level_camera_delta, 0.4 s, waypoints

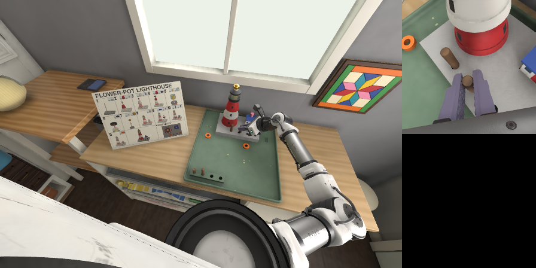R 220 617 541, -51 72 47, 69 1 73, 12. Base. Camera 697, 0 78 63, 100 0 0

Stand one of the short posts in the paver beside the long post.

R496517503500500500488 B500500500
